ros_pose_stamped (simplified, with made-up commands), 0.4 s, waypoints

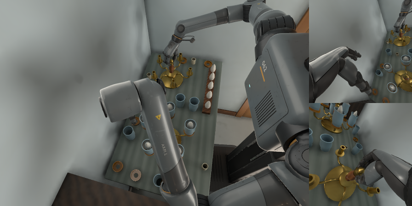R 426 -491 177, -1 -1 -100, 72 70 -1, 19, tips 15 29 123, 25 66 124, 6 63 123, -13 40 58. L 560 47 524, 0 -1 -100, -62 78 -1, 96, tips 17 13 122, 29 -106 123, 6 -107 125, -13 -40 67. Base. Camera 394 319 1018, 12 -51 -86, -99 -9 -8
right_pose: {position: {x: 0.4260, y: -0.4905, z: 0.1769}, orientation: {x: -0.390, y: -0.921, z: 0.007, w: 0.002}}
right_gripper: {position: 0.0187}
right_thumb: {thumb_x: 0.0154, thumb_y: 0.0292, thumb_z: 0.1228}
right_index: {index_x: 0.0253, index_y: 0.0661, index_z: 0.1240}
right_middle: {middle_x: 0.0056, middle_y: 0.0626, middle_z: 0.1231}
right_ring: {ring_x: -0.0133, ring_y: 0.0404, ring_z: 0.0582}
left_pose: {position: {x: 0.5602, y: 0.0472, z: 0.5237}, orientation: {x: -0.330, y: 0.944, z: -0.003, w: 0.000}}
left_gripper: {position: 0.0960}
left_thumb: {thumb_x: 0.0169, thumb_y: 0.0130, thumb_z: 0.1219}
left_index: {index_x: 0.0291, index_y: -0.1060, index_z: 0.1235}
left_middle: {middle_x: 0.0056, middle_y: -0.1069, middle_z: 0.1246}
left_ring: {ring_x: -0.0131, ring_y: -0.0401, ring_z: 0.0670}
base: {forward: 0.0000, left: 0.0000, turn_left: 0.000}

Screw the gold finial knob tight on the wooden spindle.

right_pose: {position: {x: 0.4228, y: -0.4876, z: 0.1767}, orientation: {x: -0.640, y: -0.768, z: 0.002, w: -0.002}}
right_gripper: {position: 0.0038}
right_thumb: {thumb_x: 0.0185, thumb_y: 0.0438, thumb_z: 0.1189}
right_index: {index_x: 0.0242, index_y: 0.0587, index_z: 0.1220}
right_middle: {middle_x: 0.0056, middle_y: 0.0584, middle_z: 0.1217}
right_ring: {ring_x: -0.0132, ring_y: 0.0412, ring_z: 0.0575}
left_pose: {position: {x: 0.5589, y: 0.0480, z: 0.5242}, orientation: {x: -0.326, y: 0.945, z: -0.004, w: 0.003}}
left_thumb: {thumb_x: 0.0169, thumb_y: 0.0127, thumb_z: 0.1220}
left_ring: {ring_x: -0.0129, ring_y: -0.0402, ring_z: 0.0669}
